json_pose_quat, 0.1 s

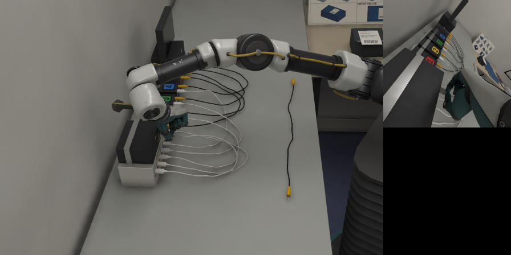R 427 -589 947, -4 11 -99, -94 -33 0, 0, tips 15 39 107, 19 53 109, 6 44 66, -10 42 59, -22 41 53. Base. Camera 1205 158 1815, -60 -51 -62, -60 80 -8
{"arm": {"position": [0.427, -0.589, 0.947], "rotation": [0.032, -0.815, 0.576, 0.048], "gripper": 0.000, "thumb": [0.015, 0.039, 0.107], "index": [0.019, 0.053, 0.109], "middle": [0.006, 0.044, 0.066], "ring": [-0.010, 0.042, 0.059], "little": [-0.022, 0.041, 0.053]}, "base": [0.000, 0.000, 0.000]}

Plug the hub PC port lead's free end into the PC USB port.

{"arm": {"position": [0.429, -0.594, 0.946], "rotation": [0.032, -0.815, 0.577, 0.047], "thumb": [0.022, 0.063, 0.089], "index": [0.025, 0.029, 0.088], "middle": [0.007, 0.045, 0.066], "ring": [-0.010, 0.043, 0.058], "little": [-0.021, 0.041, 0.053]}}
